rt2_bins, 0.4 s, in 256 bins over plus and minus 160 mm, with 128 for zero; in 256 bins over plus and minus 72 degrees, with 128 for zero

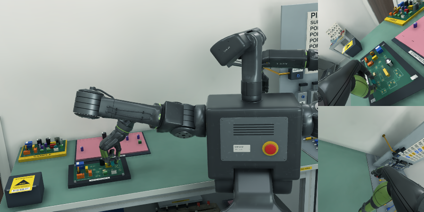R 459 -38 1054, 0 0 -100, 97 -26 0, 96, tips 15 -12 123, 21 106 124, 4 106 125, -13 107 122, -28 104 102. L 192 537 880, 0 -3 -100, 37 -93 3, 6, tips 15 -31 125, 16 -59 126, 6 -44 69, -10 -41 61, -21 -40 56. Base. Camera -1204 83 1559, 94 17 -30, 15 -99 -7

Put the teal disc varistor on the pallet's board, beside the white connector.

0 128 128 128 128 128 128 0 128 128 128 128 128 128 128 128 128 128 128 128 128 128 128 128 128 114 126 127 129 255 128 128 128 128 128 128 128 128 128 128 128 128 128 128 128 128 128 128
